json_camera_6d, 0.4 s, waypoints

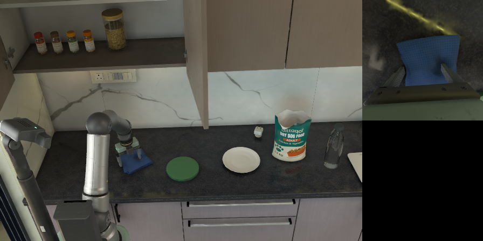R -264 205 2103, 7 78 62, 87 -35 34, 96. Camera 1452, -5 -79 -61
{"arm": {"position": [-0.264, 0.205, 2.103], "rotation": [-0.481, -0.520, 0.705, 0.874, -0.346, 0.342], "gripper": 0.096}}

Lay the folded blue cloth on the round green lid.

{"arm": {"position": [-0.245, 0.202, 2.113], "rotation": [-0.481, -0.515, 0.710, 0.875, -0.336, 0.349], "gripper": 0.075}}
